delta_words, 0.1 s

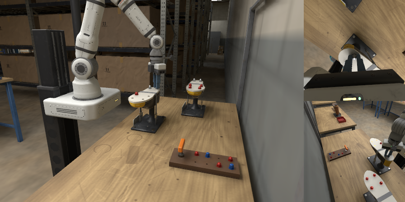R 27 243 1035, 0 100 0, 46 0 -89, 13. Camera 442, 0 30 95, 100 0 0

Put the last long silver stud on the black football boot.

R down 1 open 15
